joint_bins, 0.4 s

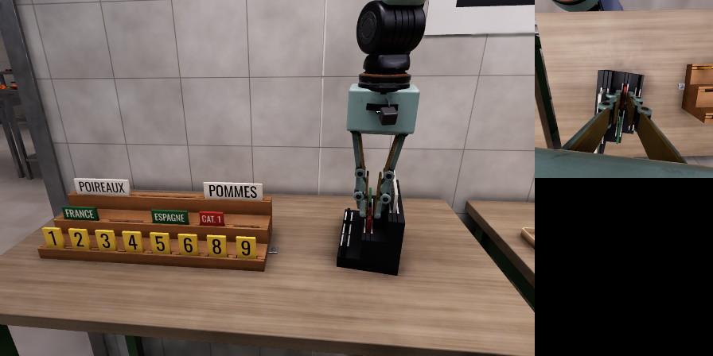R joints -7 25 138 1 17 33, 525 65 126, 0 0 -100, 44 90 0, 16. Torso joints 155. Base. Camera -74 387 455, 91 -16 -38, -18 -98 -2

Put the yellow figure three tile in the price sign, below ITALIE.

121 120 123 127 140 124 23 128 128 128 128
